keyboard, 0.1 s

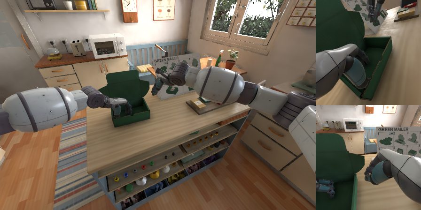R -22 417 676, -50 86 6, 2 -5 100, 0, tips 21 50 153, 30 65 155, 6 64 154. L -203 528 567, 15 99 -1, -37 5 -93, 59, tips 20 -18 152, 30 -98 155, 6 -98 154. Base. Head -19 38. Camera 552, 0 61 79, 100 0 0

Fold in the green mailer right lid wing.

R> a3 r2 w17 k1 q1 j7 thumb 0 3 -1 index 0 -2 0 middle 0 -2 0 L> x3
